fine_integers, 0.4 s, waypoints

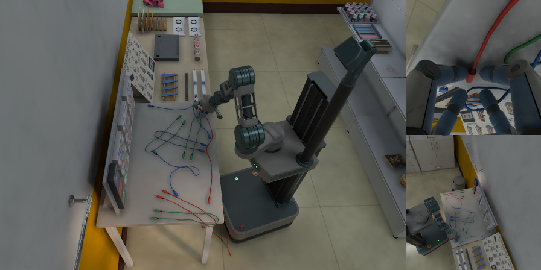R 293 -403 828, 23 -52 -82, 88 -24 40, 32, tips 0 -26 158, 26 0 158, 0 25 157, -26 0 157. Base. Camera 750 764 2189, -23 -57 -79, -94 33 4
29335,-40265,82816,20941,14358,-1467,3215,0,-2575,15789,2584,0,15767,0,2539,15742,-2557,0,15749,0,0,0

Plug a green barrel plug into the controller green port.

29651,-39553,84465,20707,14722,-1296,3272,0,-2634,15769,2639,0,15760,0,2580,15756,-2597,0,15763,0,0,-3
